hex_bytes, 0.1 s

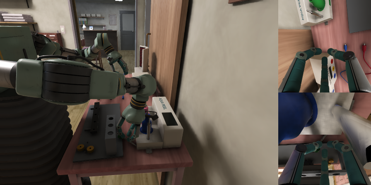R -44 429 488, -27 96 -5, -39 -15 -91, 16, tips 0 -16 147, 14 8 147, -14 8 146. L -89 275 887, 55 82 -17, -79 44 -43, 20, tips 0 18 146, 15 -9 146, -16 -9 147. Base. Camera 475, 1 42 91, 100 -2 0

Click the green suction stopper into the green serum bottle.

80B7F482F800800800E1C800800800800800800800800800800800800800800800DB3800800800800800800800800800800800800
